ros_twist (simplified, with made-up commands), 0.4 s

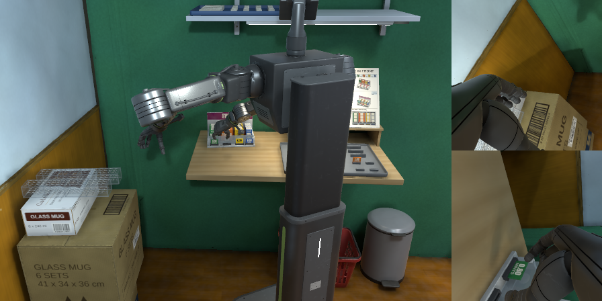R 600 38 67, 51 -22 -83, 36 93 -3, 29, tips 13 11 105, 12 67 105, 5 37 57, -8 35 51, -18 34 46. L 342 430 181, 0 0 -100, -90 -43 0, 81, tips 13 10 103, 18 -89 104, 3 -90 105, -11 -90 102, -24 -88 86. Base. Camera -1091 770 802, 84 -37 -40, -41 -91 0

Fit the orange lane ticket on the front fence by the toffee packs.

right_twist: {linear: {x: -0.223, y: -0.157, z: 0.001}, angular: {x: 0.01, y: 0.00, z: -0.04}}
right_gripper: {position: 0.027}
right_thumb: {thumb_x: -0.003, thumb_y: 0.004, thumb_z: 0.000}
right_index: {index_x: 0.000, index_y: 0.000, index_z: 0.000}
right_middle: {middle_x: 0.000, middle_y: 0.001, middle_z: 0.006}
right_ring: {ring_x: 0.000, ring_y: 0.000, ring_z: 0.004}
right_little: {little_x: 0.002, little_y: -0.002, little_z: 0.003}
left_twist: {linear: {x: -0.001, y: -0.001, z: 0.001}, angular: {x: 0.00, y: 0.00, z: 0.00}}
left_gripper: {position: 0.081}
left_thumb: {thumb_x: 0.000, thumb_y: 0.000, thumb_z: 0.000}
left_index: {index_x: 0.000, index_y: 0.000, index_z: 0.000}
left_middle: {middle_x: 0.000, middle_y: 0.000, middle_z: 0.000}
left_ring: {ring_x: 0.000, ring_y: 0.000, ring_z: 0.000}
left_little: {little_x: 0.000, little_y: 0.000, little_z: 0.000}
cmd_vel: {linear: {x: 0.000, y: 0.000}, angular: {z: 0.000}}
